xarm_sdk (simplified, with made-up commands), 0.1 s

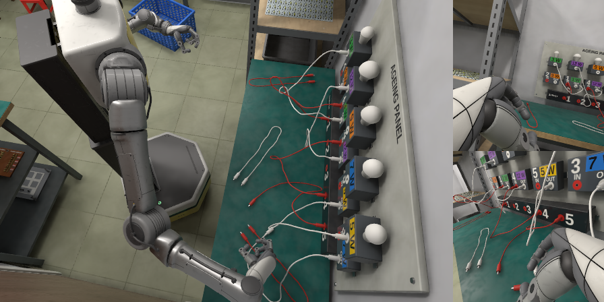R 252 -685 914, -3 71 -71, 100 2 -2, 10, tips 17 32 122, 18 70 123, 7 46 80, -11 44 71. L 359 186 940, 17 -84 -52, -90 8 -43, 11, tips 17 -32 122, 18 -70 124, 7 -47 80, -11 -44 71. Base. Camera 142 -787 1868, 15 42 -90, 92 -38 -2
right.set_servo_cartesian([252.5, -685.3, 914.0, -178.3, -45.0, 89.8])
right.set_gripper_position(86)
right.move_thumb(16.5, 31.6, 122.3)
right.move_index(17.9, 70.0, 123.5)
right.move_middle(7.1, 46.5, 80.0)
right.move_ring(-10.7, 43.6, 70.9)
left.set_servo_cartesian([359.2, 185.6, 940.1, -140.7, -47.8, -126.3])
left.set_gripper_position(89)
left.move_thumb(16.5, -31.6, 122.2)
left.move_index(17.8, -70.2, 123.9)
left.move_middle(7.1, -47.1, 79.6)
left.move_ring(-10.8, -43.9, 70.9)
base.move(0.0, 0.0, 0.0)

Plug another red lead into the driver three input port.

right.set_servo_cartesian([252.3, -685.5, 865.4, -179.6, -42.7, 95.7])
right.set_gripper_position(85)
right.move_thumb(17.1, 31.7, 122.3)
right.move_index(18.4, 69.7, 123.5)
right.move_middle(7.0, 46.6, 80.3)
right.move_ring(-10.7, 43.5, 70.4)
left.set_servo_cartesian([359.2, 185.8, 940.0, -140.8, -47.9, -126.2])
left.set_gripper_position(91)
left.move_thumb(16.1, -31.8, 122.2)
left.move_index(17.9, -70.5, 123.0)
left.move_middle(7.1, -47.2, 79.8)
left.move_ring(-10.8, -44.0, 70.8)
